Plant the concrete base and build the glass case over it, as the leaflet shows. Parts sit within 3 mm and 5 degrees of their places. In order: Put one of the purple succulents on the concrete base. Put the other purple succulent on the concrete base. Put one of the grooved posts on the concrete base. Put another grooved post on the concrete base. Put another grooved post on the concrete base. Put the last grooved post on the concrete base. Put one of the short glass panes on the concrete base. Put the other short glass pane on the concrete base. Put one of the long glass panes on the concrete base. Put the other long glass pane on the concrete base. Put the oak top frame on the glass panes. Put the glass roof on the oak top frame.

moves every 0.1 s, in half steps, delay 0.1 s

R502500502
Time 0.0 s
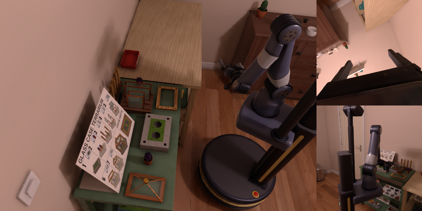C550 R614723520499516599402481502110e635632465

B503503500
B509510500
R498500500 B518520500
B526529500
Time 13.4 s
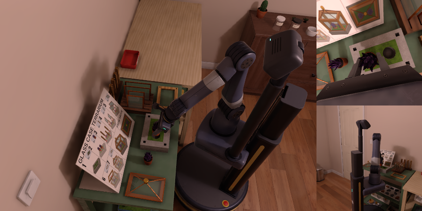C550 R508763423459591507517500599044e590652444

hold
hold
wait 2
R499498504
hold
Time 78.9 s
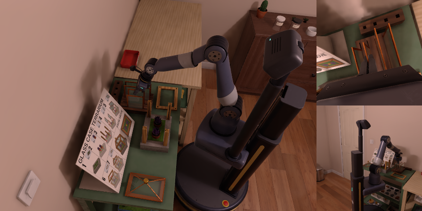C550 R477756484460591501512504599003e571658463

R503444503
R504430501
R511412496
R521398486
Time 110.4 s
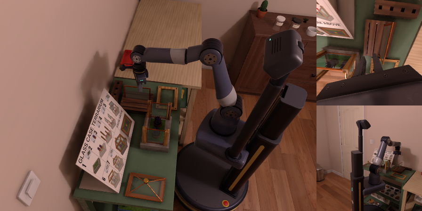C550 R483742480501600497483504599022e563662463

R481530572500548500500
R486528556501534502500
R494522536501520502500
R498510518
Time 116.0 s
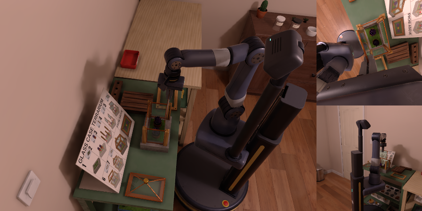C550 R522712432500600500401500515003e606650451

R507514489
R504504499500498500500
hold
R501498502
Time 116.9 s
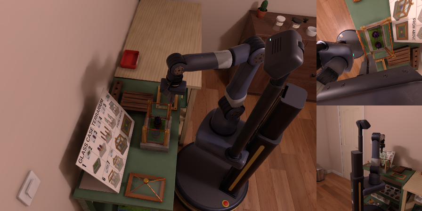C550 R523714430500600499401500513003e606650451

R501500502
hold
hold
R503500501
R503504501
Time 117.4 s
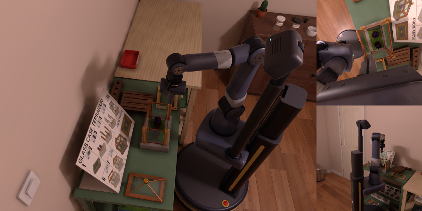C550 R523714430500600499401500513003e606650451

R502508499
R502508499
R502508499
R503508501
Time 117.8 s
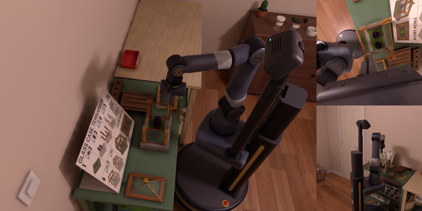C550 R523716430500600499401500513003e606650451

R503510501
R501508502
R501508502502498499500
R501508502
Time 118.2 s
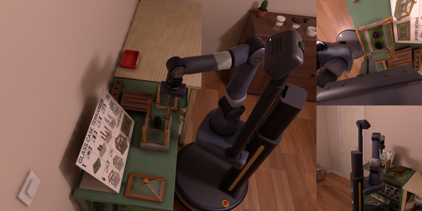C550 R523718430500600500401500512003e605650451

R501510502500500500500
R501508502
R503506501
hold
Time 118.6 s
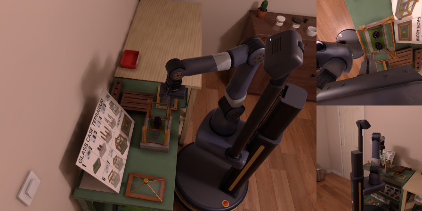C550 R523721430501600500401501512003e605650451

hold
hold
R501518502
R501540502
R501552502
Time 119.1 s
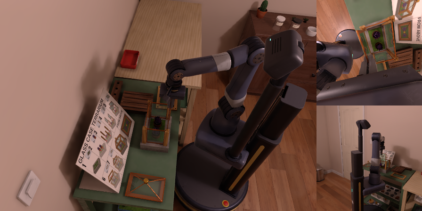C550 R523724430501600500401501512003e604650451

R503554501
R502556499
R502556499
R501556502
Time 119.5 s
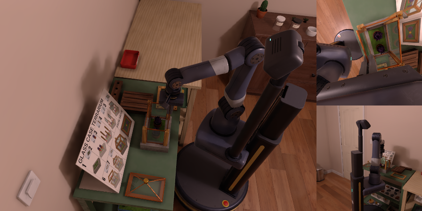C550 R523736430501600500401501512003e601650450

R501554502
R503548501
R503538501
R503526501
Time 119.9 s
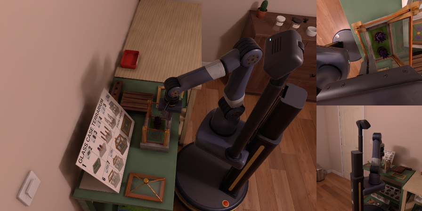C550 R523747430500600500401500512003e597650449

R500516500
R501508502
R503502501
hold
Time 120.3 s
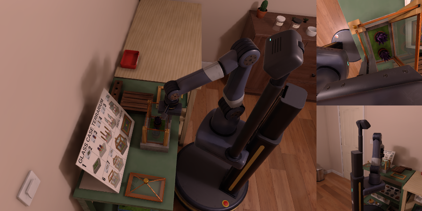C550 R523750430500600500401500513003e596651449

hold
R501498502
hold
hold
hold
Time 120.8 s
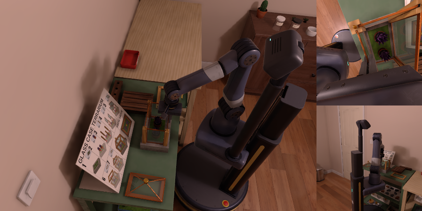C550 R523750430501600500401501513003e596651449

R503500501500500500515
hold
hold
hold
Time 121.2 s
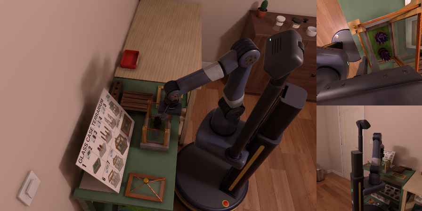C550 R523751430501600500401501513018e596651449

hold
hold
R500476500
R501452502
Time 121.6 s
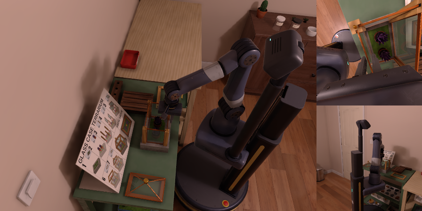C550 R523749430501600500401501513018e596650449

R502434512498504501500
R504430528496512501500
R508446563494524500500
R513472595492534501528
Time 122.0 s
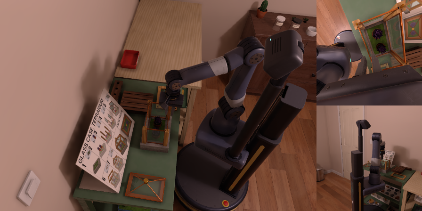C550 R524735436500600497402501522018e604650451

R515496614491542503500
R514512616489548506500
R512524612489552506500
R510532611489554506500
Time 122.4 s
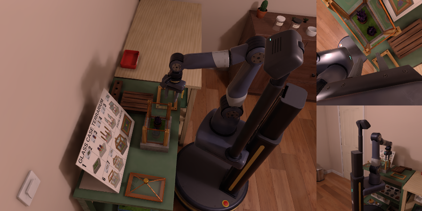C550 R526737461494599489416501554046e608650452

R510536605490556508500
R509540603491556510500
R508544601493556511500
R506548602494556513500
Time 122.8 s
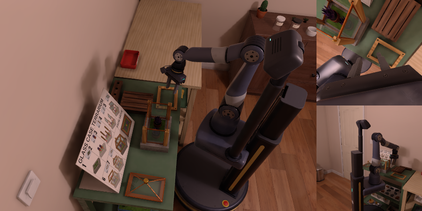C550 R528745483482597486445502583046e604650454

R506552600496554514500
R508560601496554514500
R508568601498552513500
R508574599498550511500
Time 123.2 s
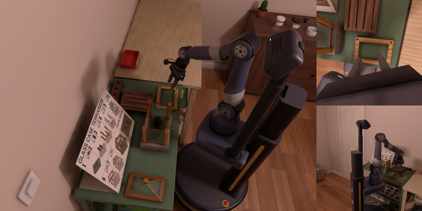C550 R529758505468595492481501598046e597651462

R506576587500542511500
R507576574501534508500
R505562551502524506500
R504544528503514503500
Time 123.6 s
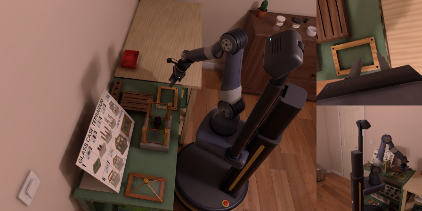C550 R530773521462592500506502600046e589655476

R502524512503508501500
hold
R500500500500500500500
hold
hold
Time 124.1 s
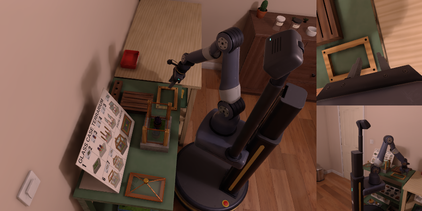C550 R530776522461592502510501600046e587656478

hold
hold
hold
R501500497
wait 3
R497512503
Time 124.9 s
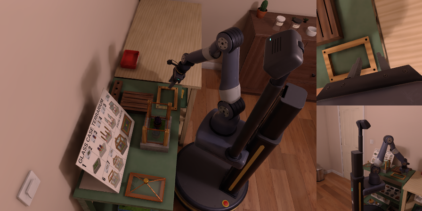C550 R530776522461592502510501600046e587656478

R491526505501500502500
R489534504
R492534501
R494528500
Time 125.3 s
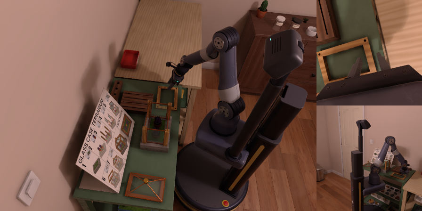C550 R528782523461592503509501600046e583659483

R496518501
R498508501
hold
R502500499
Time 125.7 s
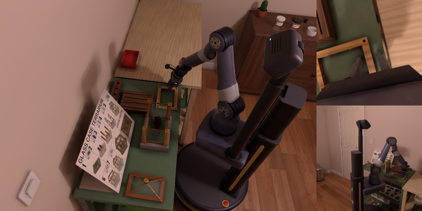C550 R527785523461592503509501600046e581660485

hold
R502500499500502500460
R502498499500502500460
R500498500500500500460
R500498500500500500465
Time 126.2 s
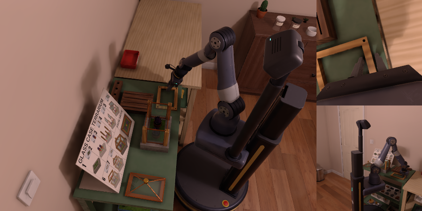C550 R527785523461592503510501599025e581660485

hold
R502500499
hold
hold
R502478499
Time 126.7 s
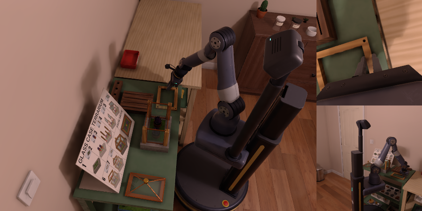C550 R527785523461592503510501599019e581660485

R501454497
R500422494
R498398488
R496388478
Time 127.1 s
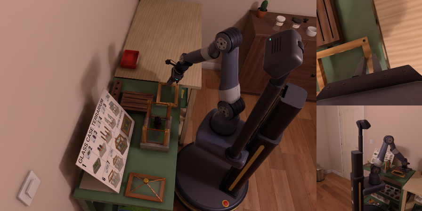C550 R527770522461592503510501599019e589655475

R492388467
R488396455
R486402443500502500500
R483410429
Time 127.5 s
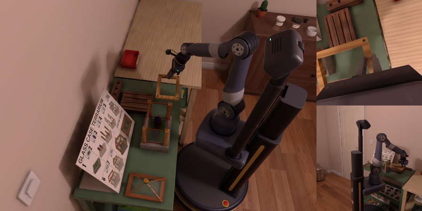C550 R525747512461592504511501599019e601650458

R480420420
R477432411498500501500
R476444402
R473456395498502501500
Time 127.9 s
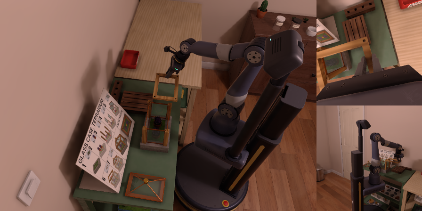C550 R520731493462592504512500599019e612650449

R472468391
R471486389
R471502389
R473520395
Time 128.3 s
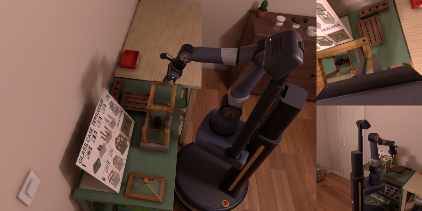C550 R515728469462592505513500599019e618650450

R476534409
R483538434
R491534463
R497520484
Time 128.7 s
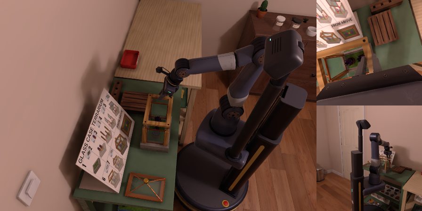C550 R511735454462592505513500599019e613650452

R499508496497500499500
hold
hold
hold
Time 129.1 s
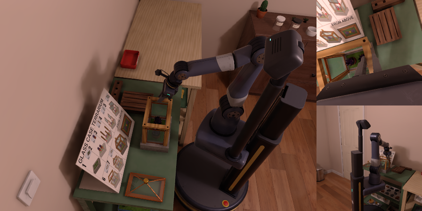C550 R511736454462593504513501599019e612650452

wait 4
R501502502
R503504501499500503500
R502508499
R502508499
R500508500
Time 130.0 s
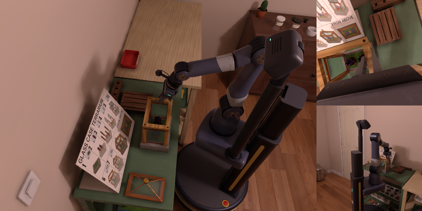C550 R511737453462592503513502599019e612650452

R501508502
R501510502
R501510502
R500508500
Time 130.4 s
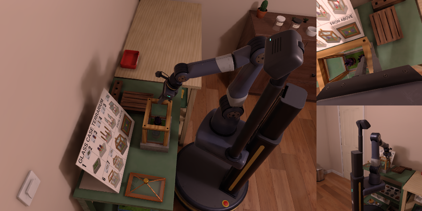C550 R511739453462592503513502599019e611650452

R502508499
R503506501
R501500502
hold
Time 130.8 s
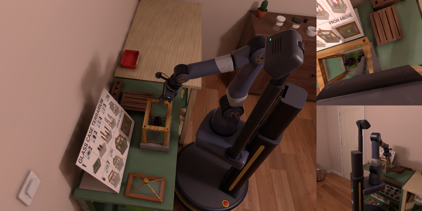C550 R511740453461592504513502599019e611650452

hold
hold
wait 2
R502500499500500500515
hold
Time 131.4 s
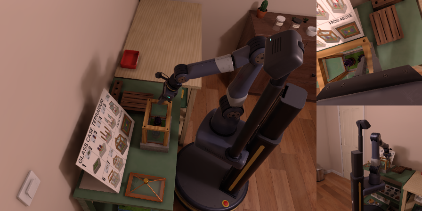C550 R511740453461592504513502599020e611650452

hold
R501498502
hold
hold
hold
